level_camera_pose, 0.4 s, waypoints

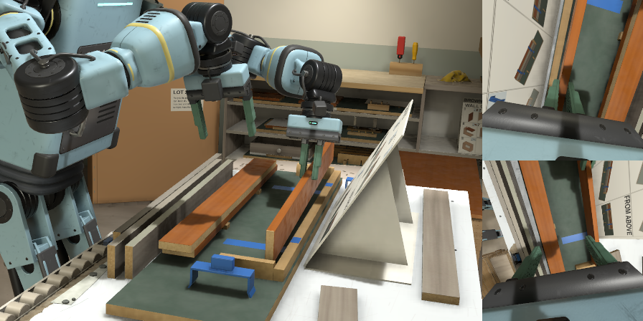R -14 264 1272, 21 96 19, 95 -16 -27, 85. L 163 382 1423, -8 96 -28, -96 0 28, 15. Base. Camera 494, 1 25 97, 100 -5 0
R496566568521596519595484473085 L541596606492596472404500528015 B500500500

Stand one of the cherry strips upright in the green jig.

R496580587513595527596494473085 L540601604492595469404501528000
